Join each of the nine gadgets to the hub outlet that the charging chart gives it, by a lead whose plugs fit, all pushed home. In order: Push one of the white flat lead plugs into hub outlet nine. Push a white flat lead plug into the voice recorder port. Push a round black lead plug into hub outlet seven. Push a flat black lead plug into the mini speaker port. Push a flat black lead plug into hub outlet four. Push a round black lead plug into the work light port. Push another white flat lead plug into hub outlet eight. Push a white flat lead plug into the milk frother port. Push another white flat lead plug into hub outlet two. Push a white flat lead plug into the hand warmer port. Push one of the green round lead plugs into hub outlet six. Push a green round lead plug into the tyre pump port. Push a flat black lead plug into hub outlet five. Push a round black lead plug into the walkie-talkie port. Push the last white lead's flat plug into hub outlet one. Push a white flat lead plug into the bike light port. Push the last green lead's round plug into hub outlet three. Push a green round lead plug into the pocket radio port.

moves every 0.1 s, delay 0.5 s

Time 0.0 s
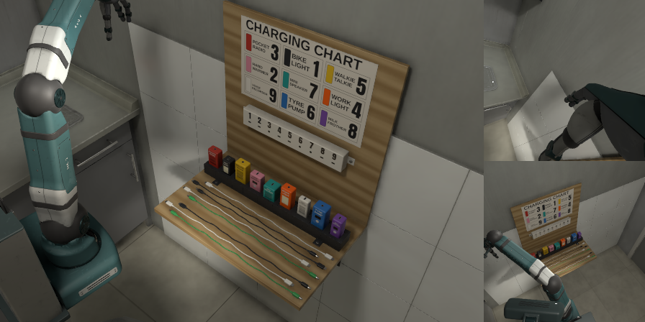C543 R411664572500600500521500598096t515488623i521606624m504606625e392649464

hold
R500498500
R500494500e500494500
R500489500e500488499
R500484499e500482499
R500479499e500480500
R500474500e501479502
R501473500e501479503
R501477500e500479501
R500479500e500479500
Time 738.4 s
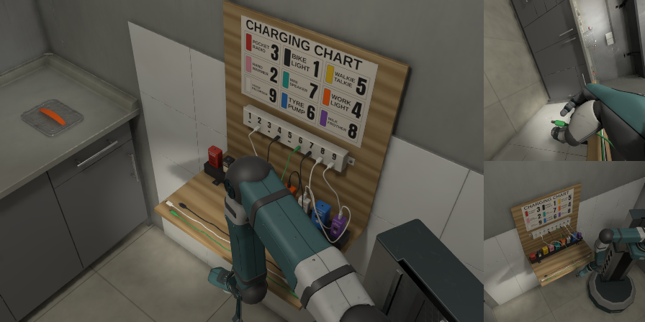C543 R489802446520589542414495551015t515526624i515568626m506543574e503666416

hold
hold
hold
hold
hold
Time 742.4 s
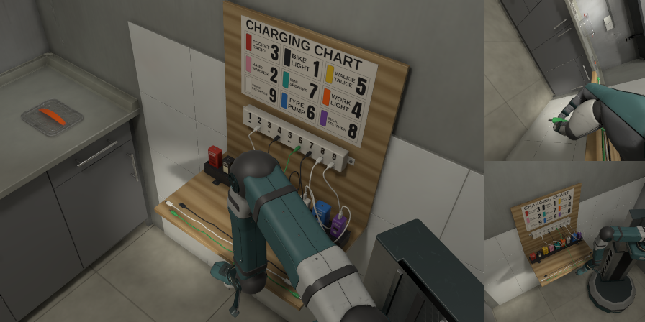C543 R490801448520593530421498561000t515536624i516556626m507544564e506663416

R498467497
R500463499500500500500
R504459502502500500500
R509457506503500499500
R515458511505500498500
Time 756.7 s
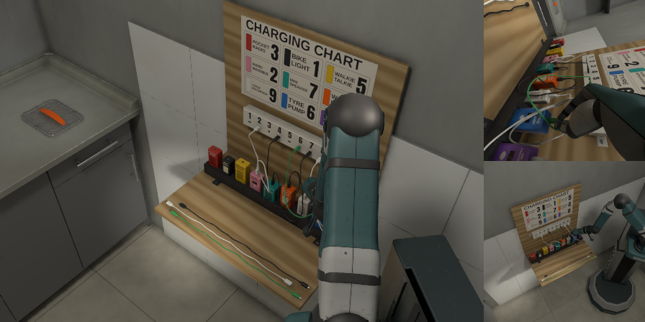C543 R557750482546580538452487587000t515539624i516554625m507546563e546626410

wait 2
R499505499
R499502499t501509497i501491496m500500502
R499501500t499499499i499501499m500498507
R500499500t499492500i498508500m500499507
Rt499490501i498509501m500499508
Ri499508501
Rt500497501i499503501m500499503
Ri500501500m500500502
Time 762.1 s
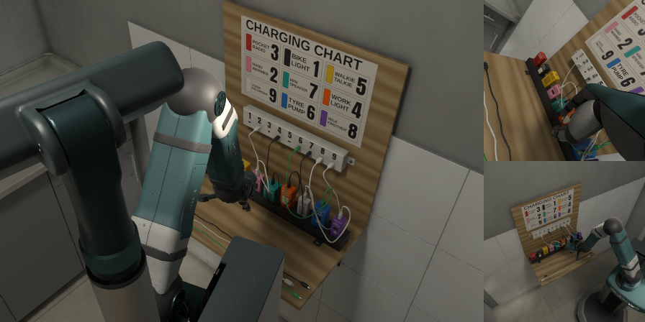C543 R504746477517598509525487596014t515527625i515567625m507544575e478616415

R501500500 B541498465
B534498472
B526499478
B519499486
R500500500 B511499491
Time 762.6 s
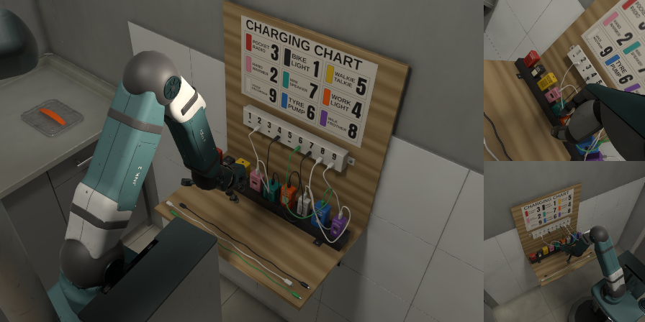C543 R497746484519598505544487589014t515527625i515567625m507544575e460616428

hold
hold
hold
hold
hold
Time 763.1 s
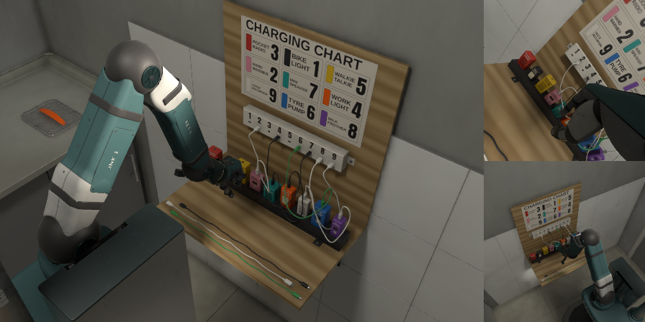C543 R494747489519598503552487584014t515527625i515567625m507544575e451616437

R493505503501501502500t500507500i500495500 B500500500
R486511506502501504500
R477518510503502507500i500495500
R471523512503503509500t500505500i500495500
R467525514503503510500t500505500i500495500
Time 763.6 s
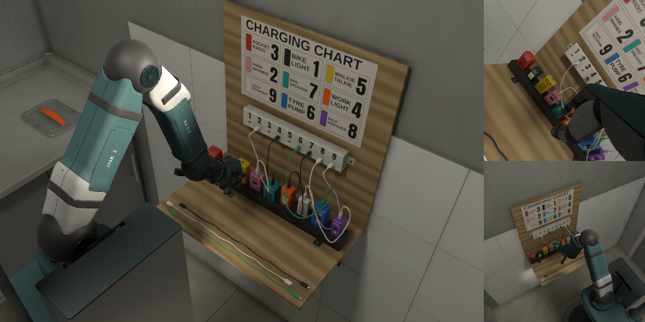C543 R494747489519598503553487584014t515527625i515567625m507544575e451616437

R467525514503502510500i501495500
R466525514503502509500t501508497i502491497m500500499
R466525514503503510500t500501500i500498500m499500500
R466525514502503510500
R467524514502502509500
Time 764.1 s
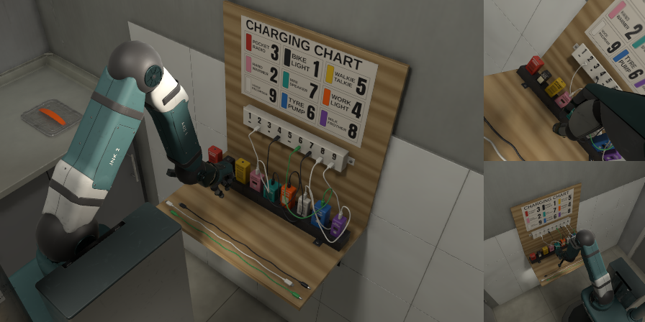C543 R485754493510599506556489582004t515534625i515561626m507544574e451620443

R473520512501502507500
R480514509501502506500
R489507505
hold
hold
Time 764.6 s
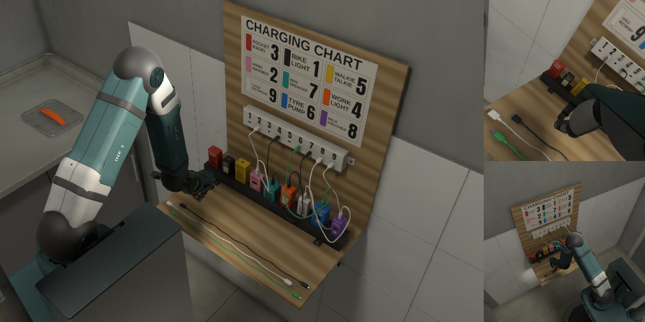C543 R467767500493599511562496579000t515539624i516556625m506544574e448630456

R499500500
hold
hold
R500507499
R500515498500501500500
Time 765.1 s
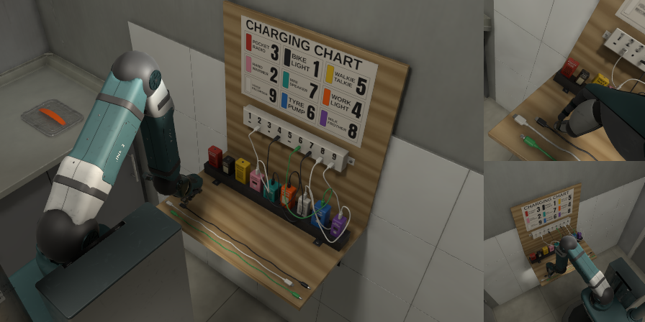C543 R458774504485598512564500577000t515538625i516556626m506544574e446635462

R500521499
R499522501501501501500
R494516505501501502500
R489508510502500502500
R485503511502500502500
R484501512503500503500
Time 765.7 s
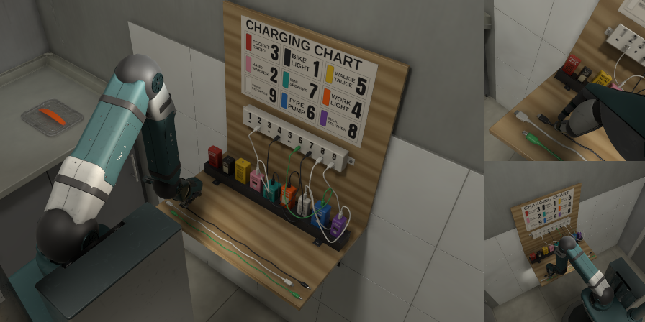C543 R458778504484598513564500577000t515538625i516556626m506544574e446638463

R484501514503500503500
R483501514502500503500t501499500
R483501513502499503500
R483501513503499503500t501498500
R483501514503500503500
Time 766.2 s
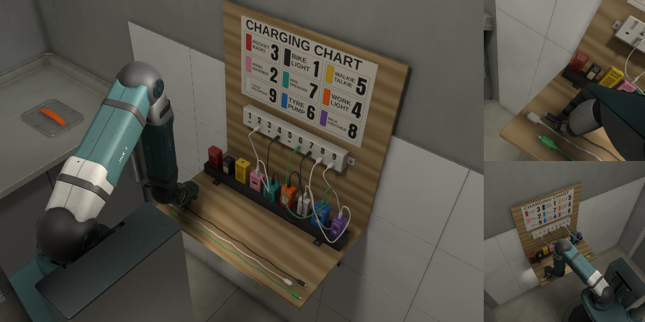C543 R453783508481597515564500576000t514539624i516556626m506544574e445645468

R483501514502500503500
R484502513502500503500
R484504512503500503500i500499500
R487506510502500502500
R490507508502500502500
